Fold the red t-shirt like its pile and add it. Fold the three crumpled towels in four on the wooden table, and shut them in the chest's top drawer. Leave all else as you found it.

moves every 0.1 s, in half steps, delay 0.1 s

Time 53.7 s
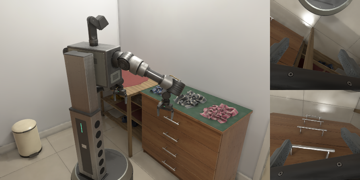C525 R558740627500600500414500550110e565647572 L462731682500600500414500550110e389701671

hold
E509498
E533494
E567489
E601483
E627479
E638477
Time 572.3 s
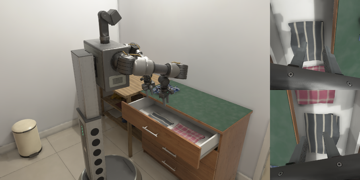C525 R561712635515599509437516424035e571621577 L530712675514598512592482535036e494616714

R512480500494472494500 L513480505511540501500
R511482501494472494500 L514482508510540503500
R512484502494474494500 L517482510508540502500
R512484502494474494500 L517484510508540502500
R513484505494474494500 L519484511509540501500
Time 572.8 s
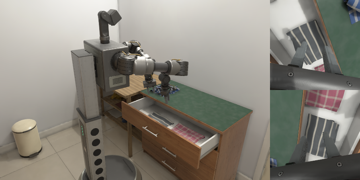C525 R564707636518598508458515410035e572616579 L534707677517597514598483499036e496610713

R513484505495474493500 L519486511509540501500
R513488505495474493500 L521486512509538501500
R514488508494474494500 L522486515508538502500
R513488510494474494500 L523488513508540502500
R513490510496474495500 L523492516510540503500
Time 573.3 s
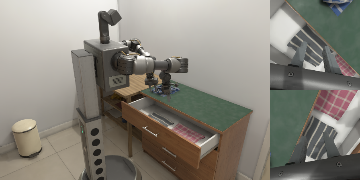C525 R568704637522597508481512403035e572612580 L539703680521597515592485464036e496606714

R515492511496474495500 L525492517509540501500
R516492512495474493500 L525490517509540501500
R515492513495472493500 L527492518509540501500
R512494516494472494500 L527494518508540502500
R513494517494474494500 L529494519508540502500
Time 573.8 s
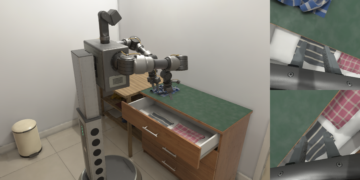C525 R571701640525596509505508400035e572608582 L545701684525596514573491432036e496602715

R515494518495474493500 L530494520509540501500
R517496519495474493500 L530498520509540501500
R517498519496474495500 L530498520508538502500
R512498516496480495500 L525498517506530501500
R507498511498486496500 L518498513504522500500
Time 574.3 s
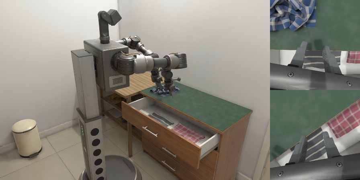C525 R575700645528595510529502404035e570606586 L553700689528595512545498411036e495600715

R503500506 L508500507503512499500
hold
hold
hold
B501500504
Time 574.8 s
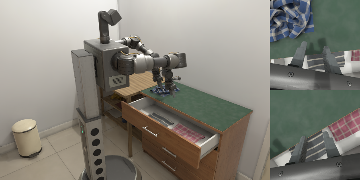C525 R576700646529595511535500406035e570606587 L555700691529595511535500406036e495599715

B504500517
R499500502 B508500536
L500500504 B511501552
R497500508498498499500 L497502508 B514501563
B515501566
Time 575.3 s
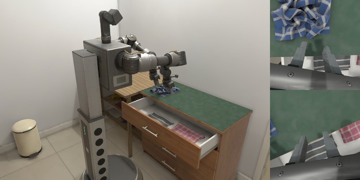C525 R572700663527595515545501411035e572606600 L546700705528595515546500411036e487599721

B515501563
B512501555
B509500542
B505500523
R502498496 L502498496
